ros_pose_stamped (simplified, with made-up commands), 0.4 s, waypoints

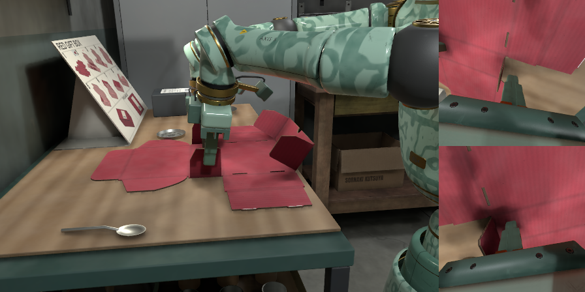R 613 -123 884, 2 7 -100, 1 100 7, 0. L 613 92 925, 13 -24 -96, 2 97 -24, 0. Base. Camera 627 739 1163, -5 -95 -32, -100 7 -4
right_pose: {position: {x: 0.6134, y: -0.1235, z: 0.8840}, orientation: {x: 0.003, y: 0.999, z: 0.037, w: 0.008}}
right_gripper: {position: 0.0000}
left_pose: {position: {x: 0.6130, y: 0.0924, z: 0.9247}, orientation: {x: 0.000, y: 0.990, z: -0.123, w: 0.065}}
left_gripper: {position: 0.0000}
base: {forward: 0.0000, left: 0.0000, turn_left: 0.000}

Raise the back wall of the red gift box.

right_pose: {position: {x: 0.6137, y: -0.1234, z: 0.8768}, orientation: {x: 0.004, y: 0.999, z: 0.037, w: 0.006}}
left_pose: {position: {x: 0.6131, y: 0.0451, z: 0.9182}, orientation: {x: -0.001, y: 0.989, z: -0.129, w: 0.065}}
base: {forward: 0.0000, left: 0.0002, turn_left: 0.000}
